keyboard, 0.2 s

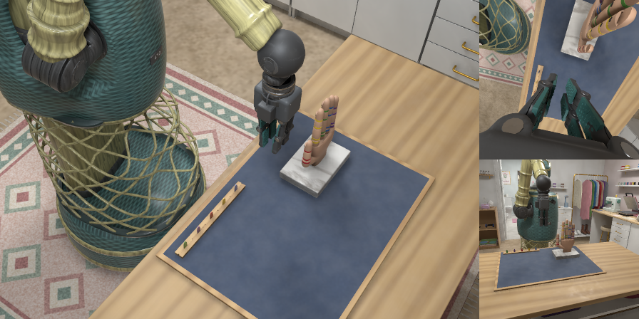R 78 942 796, 0 100 -2, 81 -1 -58, 19. Camera 1168, 0 79 62, 100 -1 0

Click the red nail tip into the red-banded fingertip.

> a42 f35 s23
